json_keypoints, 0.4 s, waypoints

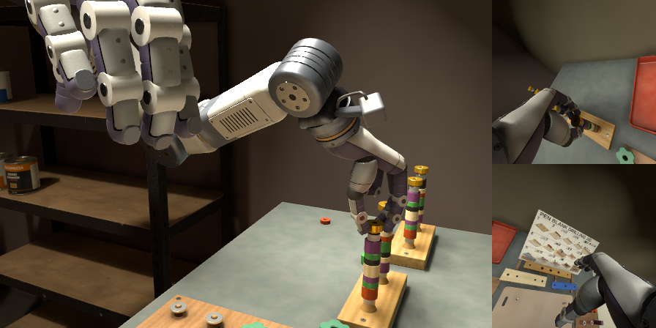R 633 53 355, 0 0 -100, 100 0 0, 96, tips 15 -12 123, 21 106 124, 4 106 125, -13 107 122, -28 104 102. L 566 456 152, 0 0 -100, -33 -95 0, 18, tips 15 -30 124, 24 -63 126, 6 -63 125, -10 -40 63, -21 -39 58. Camera 870 -72 387, -70 67 -25, 69 72 0
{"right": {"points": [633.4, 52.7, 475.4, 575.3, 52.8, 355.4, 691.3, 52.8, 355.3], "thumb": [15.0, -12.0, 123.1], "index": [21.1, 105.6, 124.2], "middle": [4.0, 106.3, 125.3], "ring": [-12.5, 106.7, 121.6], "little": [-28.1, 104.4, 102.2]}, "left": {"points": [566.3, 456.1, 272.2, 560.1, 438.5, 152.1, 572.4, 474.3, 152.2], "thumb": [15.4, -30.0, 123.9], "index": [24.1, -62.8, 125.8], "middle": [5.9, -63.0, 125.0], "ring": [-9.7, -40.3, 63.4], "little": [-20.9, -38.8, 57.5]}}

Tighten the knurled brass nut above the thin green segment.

{"right": {"points": [632.7, 53.0, 475.0, 574.7, 53.2, 355.0, 690.7, 52.7, 355.0]}, "left": {"points": [565.2, 458.4, 272.2, 553.9, 453.4, 152.2, 575.7, 462.1, 152.1], "thumb": [16.3, -42.0, 120.4], "index": [22.1, -53.8, 123.8], "middle": [5.9, -56.0, 123.0], "ring": [-9.6, -40.2, 58.9], "little": [-19.9, -38.8, 54.5]}}
